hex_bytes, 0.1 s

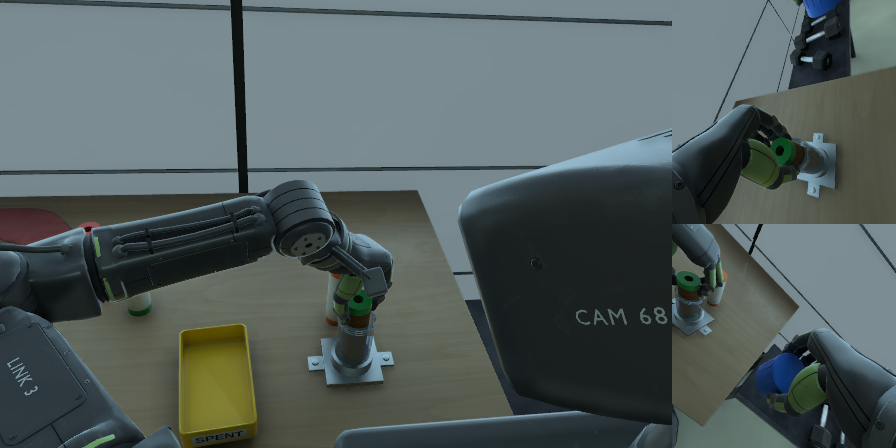R 315 460 473, 0 100 0, -31 0 95, 53, tips 16 14 124, 21 82 125, 4 83 125, -13 75 121, -28 78 109. L 73 546 502, 0 100 0, -74 0 -67, 32, tips 15 -21 125, 21 -68 126, 4 -68 125, -12 -62 122, -28 -66 109. Base. Camera 671, 5 63 78, 100 -8 0

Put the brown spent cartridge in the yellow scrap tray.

8008008008008008009A78008008008008008008008008008008008008008008008068007FB800800800D5B8047E47F77FC8177F87FF8157F78008008007FF811800800800800
